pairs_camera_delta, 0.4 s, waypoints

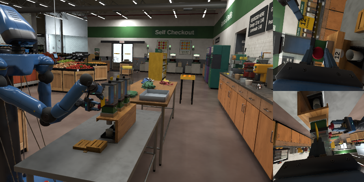R -236 43 1382, 25 48 84, -95 -5 32, 2. L -288 118 1542, 82 12 -56, -3 98 17, 37. Base. Camera 634, 3 -98 -18

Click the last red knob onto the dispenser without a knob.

R: position x=+2 y=+1 z=+0 rotation rx=-0.3 ry=-0.3 rz=+0.0 grip=-2 | L: position x=-8 y=+0 z=+2 rotation rx=+0.0 ry=+0.0 rz=+0.1 grip=-37 | base forward=+0 left=+0 turn_left=+0.0
